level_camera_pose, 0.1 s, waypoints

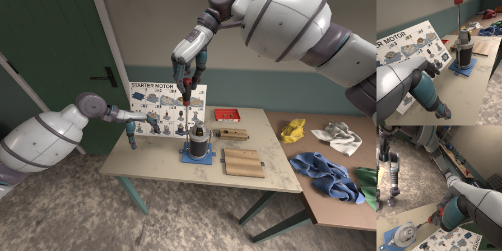R -2 226 434, -6 100 3, -83 -3 -56, 11, tips 24 36 153, 24 79 154, 9 56 79. L -197 485 432, 23 95 -21, -65 0 -76, 111, tips 21 8 153, 34 -123 155, 9 -124 154. Base. Camera 610, 0 69 73, 100 0 0
R500557358494600503417497444011t500500500i500500500m500500500 L451621358523595479435500424111t500500500i500500500m500500500 B500500500

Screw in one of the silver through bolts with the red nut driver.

R500556358494600503417497444000t505542482i508459481 L451621358524595479435500424112t500499500
